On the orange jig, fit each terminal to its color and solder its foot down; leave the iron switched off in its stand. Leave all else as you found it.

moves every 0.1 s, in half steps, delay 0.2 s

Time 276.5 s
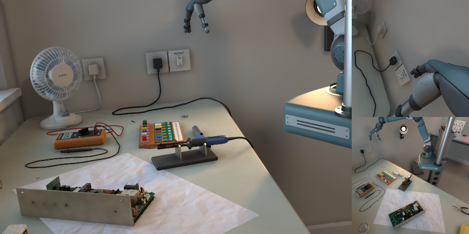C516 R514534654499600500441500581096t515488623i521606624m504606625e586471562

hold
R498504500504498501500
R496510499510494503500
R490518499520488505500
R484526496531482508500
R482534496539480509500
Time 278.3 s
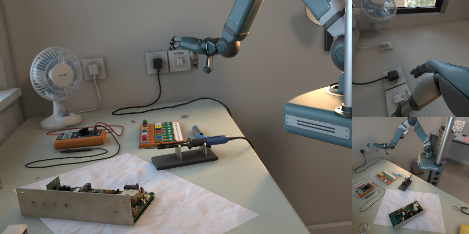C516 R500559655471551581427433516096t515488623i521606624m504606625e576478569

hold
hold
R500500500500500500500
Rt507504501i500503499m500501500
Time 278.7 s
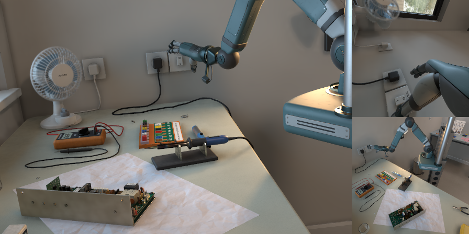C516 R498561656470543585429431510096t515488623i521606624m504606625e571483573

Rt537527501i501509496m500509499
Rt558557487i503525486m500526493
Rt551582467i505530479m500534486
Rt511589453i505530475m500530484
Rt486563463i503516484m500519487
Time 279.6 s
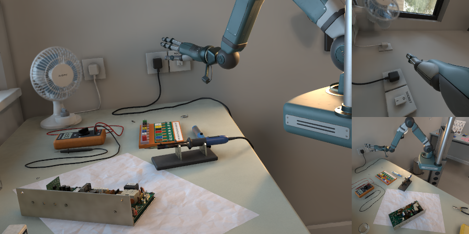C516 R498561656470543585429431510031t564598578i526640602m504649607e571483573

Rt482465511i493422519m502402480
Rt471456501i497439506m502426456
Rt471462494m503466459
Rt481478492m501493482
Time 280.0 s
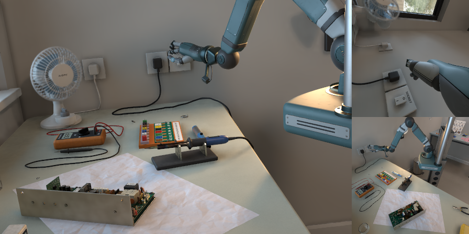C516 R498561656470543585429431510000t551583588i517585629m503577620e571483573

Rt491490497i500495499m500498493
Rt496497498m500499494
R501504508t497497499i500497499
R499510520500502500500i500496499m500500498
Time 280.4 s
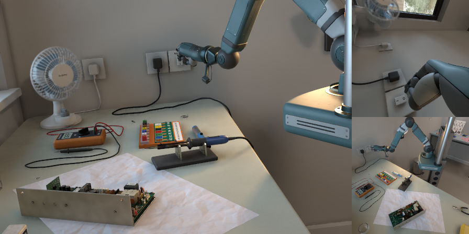C516 R498561656470543585429431510000t524547582i517554626m506544579e571483573

R499518538500504500500
R499526556500506500500
R500524561500506500500
R499516550500506500500
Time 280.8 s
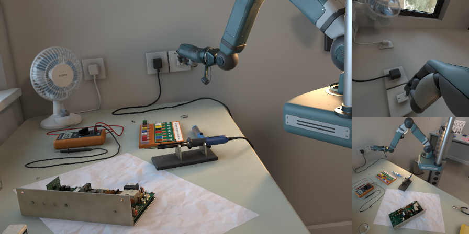C516 R498563660471543585429431511000t521544581i517549625m506543574e570486576

R499506536
R499502526
R500500516500502500500
hold
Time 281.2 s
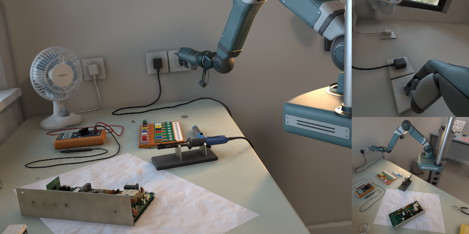C516 R498567671475543586429431514000t521544581i517548625m506544575e568492582

R501500494500500500500
R503500478500498500500i499504501
R502490452500496500500i500502501
R501472428500492500500
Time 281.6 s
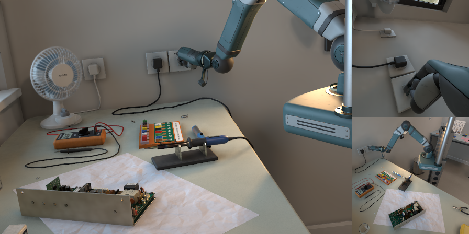C516 R498567672475543587429431514000t521544581i517547624m506544575e568492582

R503470430500492500500i500499500
R503476448500494500500
R500488472
R500496488
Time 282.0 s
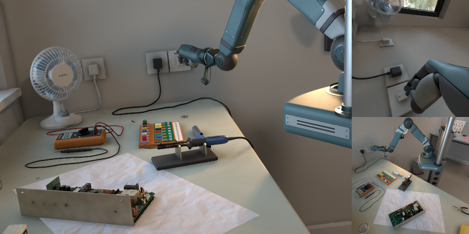C516 R499562659471543585429431511000t521544581i517549625m506544575e570485575

hold
hold
R500498498
R500494488496498499500
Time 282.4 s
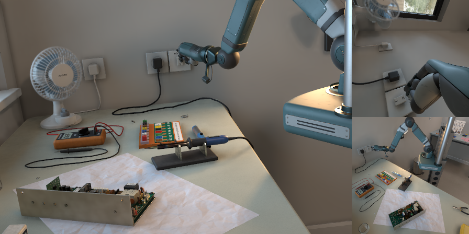C516 R499561656470543585429431510000t521544581i517548624m506544575e571483573

R499486474492496499500
R499472449484494496500
R498460425476490495500
R498448405469488494500
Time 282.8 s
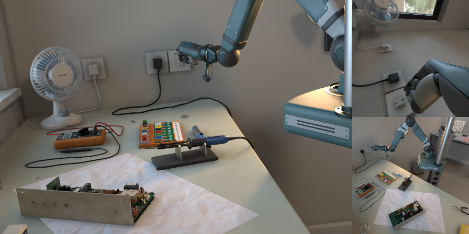C516 R498559653469546583428431511000t521544581i517548624m506544575e573481571

R498444391465488491500
R497444381465486489500
R494448376465486487500
R493456370467484488500
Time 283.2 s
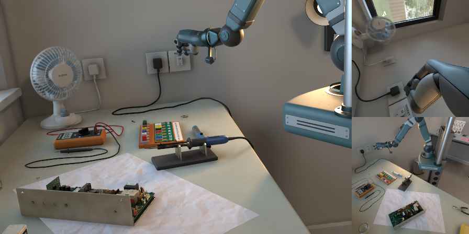C516 R498550632465564569424438519000t521544581i517548624m506544575e585468553

R494464364470482486500
R492470358472480486500
R491478354474478486500
R492486348476476485500
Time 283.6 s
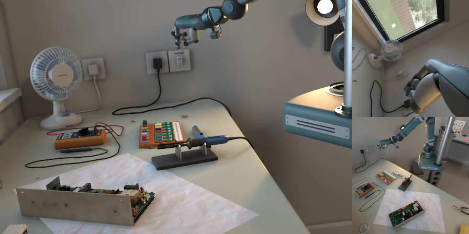C516 R497541604465581547416451523000t521544581i517548624m506544575e602462536

R490490343478474483500
R490492341480472483500
R489494339480472481500
R489492339482470480500
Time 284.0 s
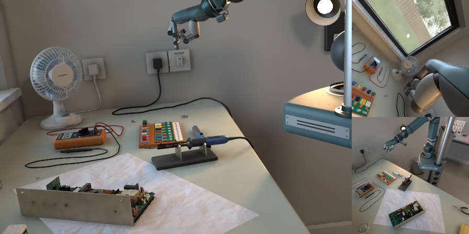C516 R496538576468590529409462517000t521544581i517548624m506544575e615461529

R489492337484470480500
R489494337486470480500
R489496339489472478500
R491496356490476481500
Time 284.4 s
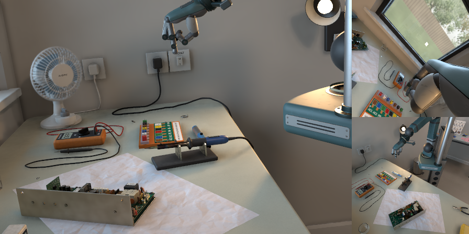C516 R495536538479597509402479498000t521544581i517548624m506544575e617461530

R494496378492480485500
R495496413495486489500
R495498443497492494500
R498500469
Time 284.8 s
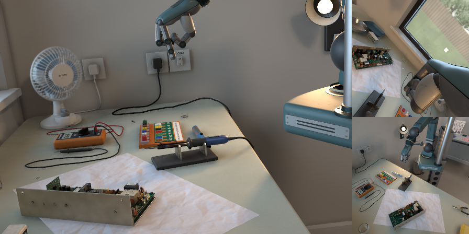C516 R494536512491600501402491483000t521544581i517548624m506544575e610461531

R500500486
hold
hold
hold
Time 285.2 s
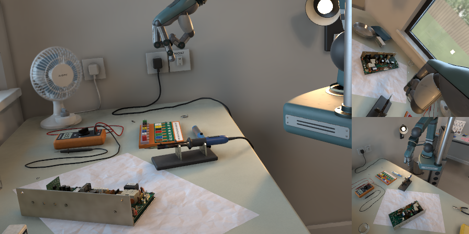C516 R493535502495600499402495479000t521544581i517548624m506544575e607461530

hold
B500500497
B500500488
B500500476
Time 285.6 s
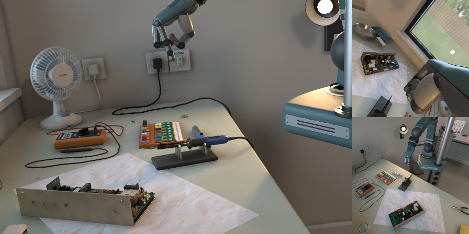C516 R493535501495600499402495478000t521544581i517548624m506544575e607461530

R500500502 B500500463
R500500502 B500500452
R500500502 B500500443
B500500435
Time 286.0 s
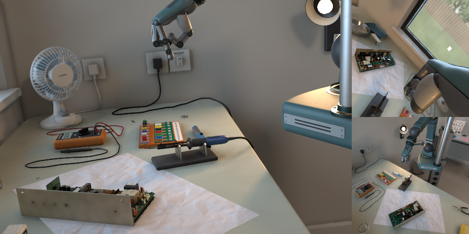C516 R492535510495600499401495485000t521544581i517548624m506544575e607461531

R502500502 B500500429
B500500426
B500500425
B500500426
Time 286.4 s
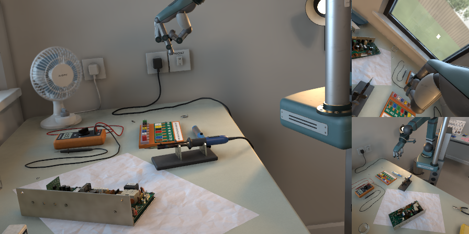C516 R493535535495600500400495505000t521544581i517548624m506544575e610461533

B500500429
B500500434
B500500442
B500500451
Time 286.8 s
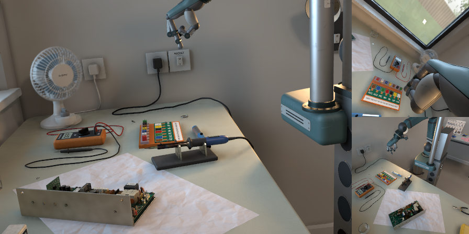C516 R499535559495600501403495524000t521544581i517548624m506544575e613461534

R500500500 B500500462
B500500473
R498500498 B500500486
B504500499
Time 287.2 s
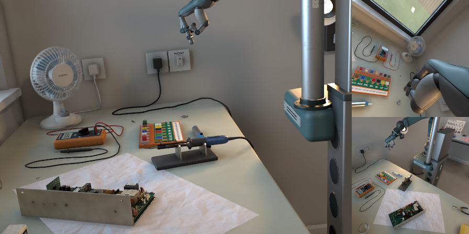C516 R508535580495600502409495541000t521544581i517548624m506544575e616461535

B515500512
B530501525
R499500504 B544501535
B552502539
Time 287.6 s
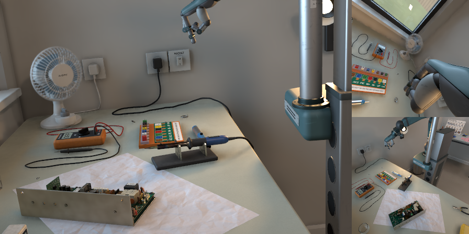C516 R509535583495600502410495543000t521544581i517548624m506544575e616461538

B554502542
B551502540
B544501533
B531501523
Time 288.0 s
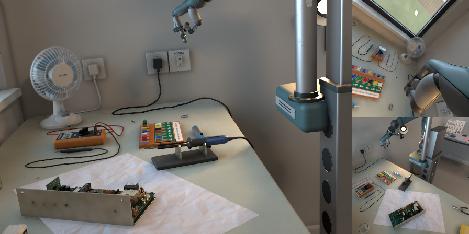C516 R502535592495600501405495531000t521544581i517548624m506544575e614461559

B515500512
R503498496
hold
hold
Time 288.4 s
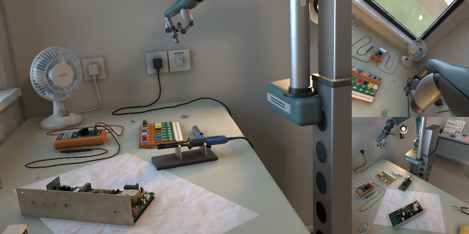C516 R496535597495600501403495524000t521544581i517548624m506544575e611461572

hold
hold
hold
Rt500500504i499505502
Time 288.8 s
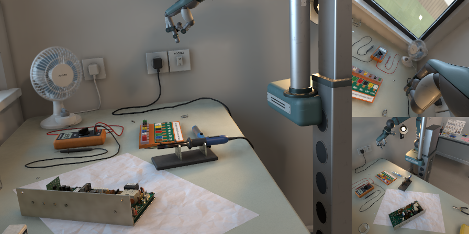C516 R497535597495600501403495525000t521544581i517548624m506544575e611461572

Rt499496522i498521504
Rt496476540i497536504
Rt495452538i499546500
Rt496449521i500542495
hold
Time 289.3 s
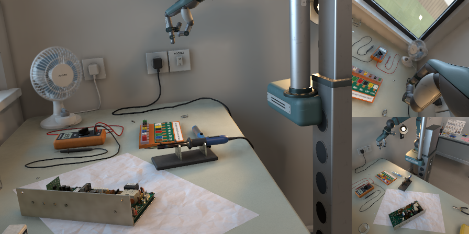C516 R497535597495600501403495525009t518534612i515572629m506544575e611461572

Rt499484498
Ri500506498
hold
hold
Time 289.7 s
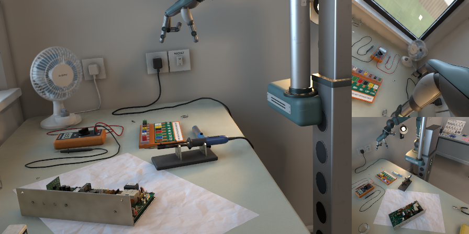C516 R497535597495600501403495524069t515488623i515602625m506544575e611461572

R490512497500498500500t500502501i500497501
R479526493t500511501i500487501
R463544489500496500500
R451558486500494498500t501513501i500491500
R446564483500492498500i500492499
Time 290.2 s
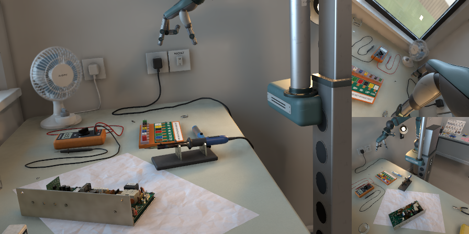C516 R495537596495600501403495524068t515489623i515601625m506544575e608461573

R444564483500492500500t500504499i500491500
R446564483500494500500t500502498i500490500
R446564483500494500500t500507499i500489500
R448566483500494500500t500510500i500488500
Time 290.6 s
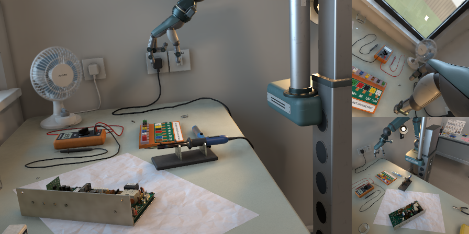C516 R483551593497600501402497518045t516504625i515584626m506544575e593464575

R452566484500494500500t500511500i500488500
R459564487t500511500i500494500
R467564490500496500500t500510500i500495500
R477564493t500510500
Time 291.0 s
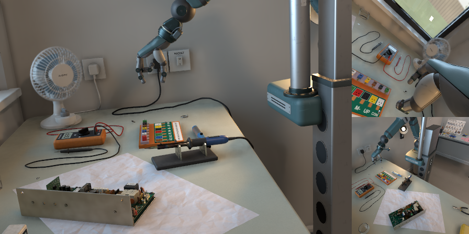C516 R473564590498600501401497515032t516511625i515573626m506544575e577470577

R485562494t500502500i500494499
R492558497t501513497i502484495m500500497
R496554497t500504499i500497499m500500499
R500546498t500513497i501492497m500500498
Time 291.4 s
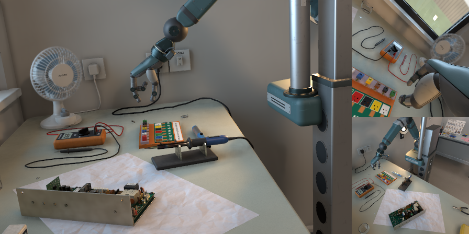C516 R466580588498600501401498512016t516523625i516566626m506544575e566476578

R500536500t499498501i498509502m500500502
R500520500t499498501
hold
hold
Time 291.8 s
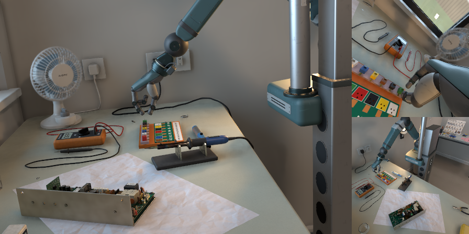C516 R466590588498600501401498512003t516533623i516557623m506544573e561480579

R502498500
R500500500
R496508499
R490516499
R492522499
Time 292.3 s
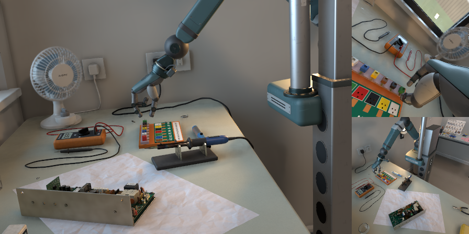C516 R465591588498600501401498512011t515528624i515565625m506544575e561480579

R496522499t500504500i500497500
R498516500i501497499m500500499
R500508500i500497500
Rt501504499i501496499
